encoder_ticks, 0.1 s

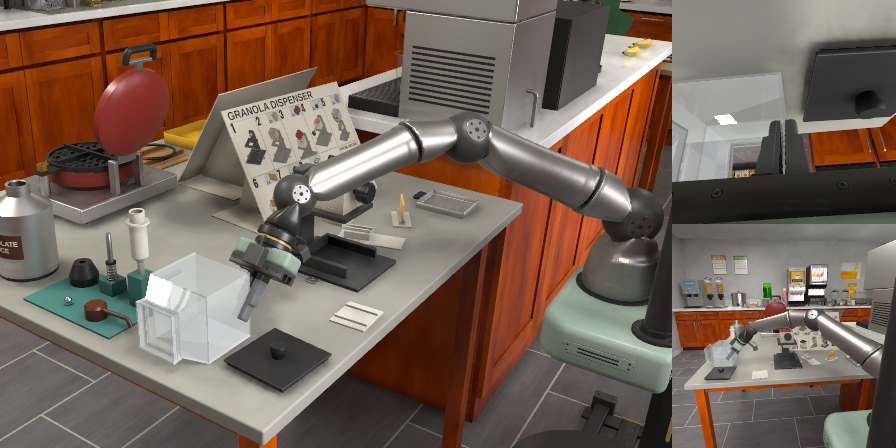R joints -28 62 41 55 -10 39 -42, 525 636 57, 2 65 -76, -100 2 0, 3. Torso joints 375. Base. Camera -173 1479 709, 48 -78 -41, -84 -54 4
1726,2758,2515,2670,1935,2496,1565,3,375,0,0,2048

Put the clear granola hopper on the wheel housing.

1726,2756,2515,2672,1936,2496,1566,0,375,0,0,2048
